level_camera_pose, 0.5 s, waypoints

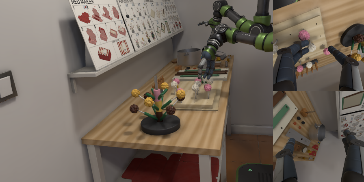R 486 199 1961, -44 52 73, -27 -86 44, 126, tips 0 -75 146, 12 74 147, -12 74 147. L 299 343 1268, -32 94 -7, -65 -27 -71, 52, tips 0 35 146, 12 -34 147, -12 -34 147. Base. Camera 507, -4 29 96, 99 12 0
R622550740456552573473414544126t500500500i500500500m500500500 L575586567468594493435473429052t500500500i500500500m500500500 B500500500

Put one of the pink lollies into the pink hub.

L583595574469595490429470436052i500499500
